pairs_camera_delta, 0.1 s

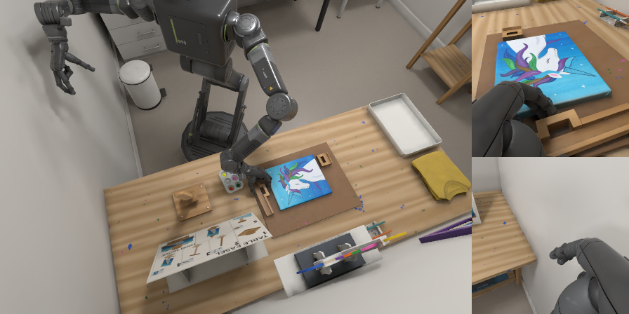R -577 -288 965, 41 53 74, -45 83 -34, 96, tips 15 -12 123, 23 106 124, 6 106 125, -10 40 66, -22 39 60. L 113 144 1165, 21 80 55, -93 35 -15, 51, tips 15 -13 124, 24 -80 126, 8 -79 125, -10 -40 66, -21 -39 59. Base. Camera 1145, -1 -43 -90

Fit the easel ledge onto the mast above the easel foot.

R: position x=+0 y=+1 z=+0 thumb thumb_x=+0 thumb_y=+0 thumb_z=+0 index index_x=+0 index_y=+0 index_z=+0 middle middle_x=+0 middle_y=+0 middle_z=+0 ring ring_x=+0 ring_y=+0 ring_z=+0 little little_x=+0 little_y=+1 little_z=+1 | L: position x=-1 y=+2 z=+3 rotation rx=-0.2 ry=-0.6 rz=+0.4 grip=-5 thumb thumb_x=+0 thumb_y=-4 thumb_z=+0 index index_x=+0 index_y=+2 index_z=+0 middle middle_x=-2 middle_y=+4 middle_z=+0 ring ring_x=+0 ring_y=+0 ring_z=+0 little little_x=+0 little_y=+0 little_z=-1 | base forward=+0 left=+0 turn_left=+0.0
